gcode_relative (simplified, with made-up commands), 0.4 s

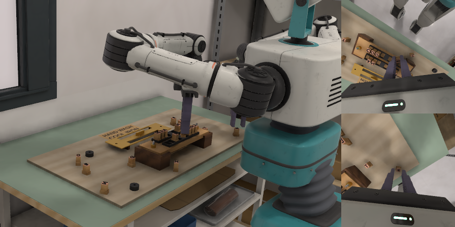R 369 -257 60, 0 0 -100, -64 -77 0, 27. L 357 67 120, 0 0 -100, -69 72 0, 15. Base. Camera -451 1110 615, 61 -73 -32, -75 -66 8

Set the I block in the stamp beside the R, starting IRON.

T2 G91 G1 X29.2 Y-17.9 Z4.5 A0.3 B0.1 C40.3 S7.8
